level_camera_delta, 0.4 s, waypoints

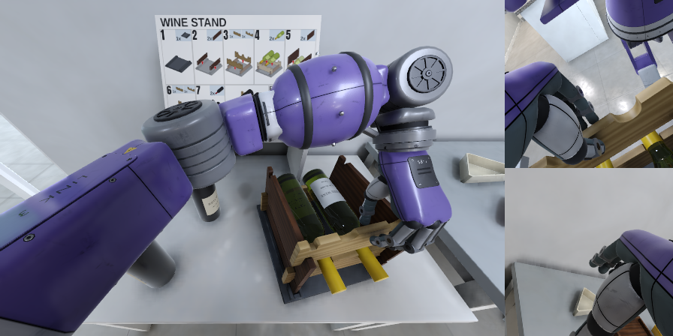R 441 117 216, 22 92 32, 52 -39 76, 96, tips 15 -12 123, 21 106 124, 4 106 125, -13 107 122. L 204 268 137, -1 100 0, -18 0 98, 19, tips 15 -28 125, 21 -62 126, 4 -62 125, -13 -62 122. Base. Head 0 43. Camera 513, 0 68 73, 100 0 0

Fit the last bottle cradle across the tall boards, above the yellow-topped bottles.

R500500500 L470460510501483501508t500502500i500495500m500494500r500494500 B500500500
